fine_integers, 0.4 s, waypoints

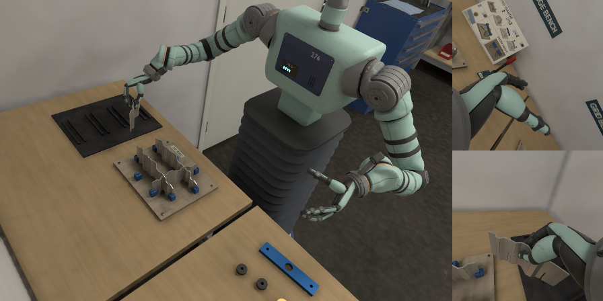R 456 -357 160, 38 42 -82, 74 -67 0, 0, tips 13 33 104, 18 43 104, 4 41 102. L 402 301 323, 64 -76 8, -72 -57 39, 81, tips 13 10 103, 18 -89 104, 3 -89 105. Base. Camera 924 456 854, -58 -46 -68, -72 67 17
45557,-35744,15987,-25472,-11330,-7869,0,1334,3297,10431,1786,4265,10354,435,4129,10197,40157,30143,32297,16414,-3907,14655,8060,1268,1026,10333,1784,-8897,10428,342,-8946,10526,0,0,0

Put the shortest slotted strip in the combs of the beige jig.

46690,-26921,15930,-28393,-5667,-8570,0,1424,4692,9984,1704,3542,10006,410,3573,9878,40186,30233,32258,16408,-3898,14648,8060,1267,1025,10334,1784,-8896,10429,342,-8945,10527,9,18,-4
